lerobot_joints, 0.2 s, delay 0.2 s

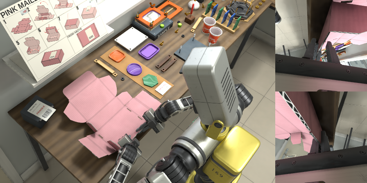R joints 24 31 -63 126 26 -61 152, 335 33 40, 36 61 -70, -87 -4 -48, 3. L joints 31 68 -70 139 33 -38 161, 320 108 59, 41 -59 -69, 88 4 48, 28. Torso joints 368. Base. Camera -56 622 1303, 35 -48 -80, -74 -67 8
{"right_j1.pos": 24.0, "right_j2.pos": 31.1, "right_j3.pos": -63.2, "right_j4.pos": 126.0, "right_j5.pos": 25.6, "right_j6.pos": -61.2, "right_j7.pos": 152.3, "right_grip.pos": 2, "left_j1.pos": 31.3, "left_j2.pos": 68.1, "left_j3.pos": -70.2, "left_j4.pos": 138.7, "left_j5.pos": 33.2, "left_j6.pos": -38.3, "left_j7.pos": 161.1, "left_grip.pos": 25, "t1.pos": 368.4, "forward.pos": 0.0, "left.pos": 0.0, "turn_left.pos": 0.0}

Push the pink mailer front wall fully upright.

{"right_j1.pos": 24.0, "right_j2.pos": 31.2, "right_j3.pos": -63.2, "right_j4.pos": 125.9, "right_j5.pos": 25.7, "right_j6.pos": -61.0, "right_j7.pos": 152.2, "right_grip.pos": 0, "left_j1.pos": 28.3, "left_j2.pos": 62.6, "left_j3.pos": -68.2, "left_j4.pos": 134.9, "left_j5.pos": 31.6, "left_j6.pos": -40.1, "left_j7.pos": 159.4, "left_grip.pos": 0, "t1.pos": 369.3, "forward.pos": -0.1, "left.pos": -0.1, "turn_left.pos": 0.0}
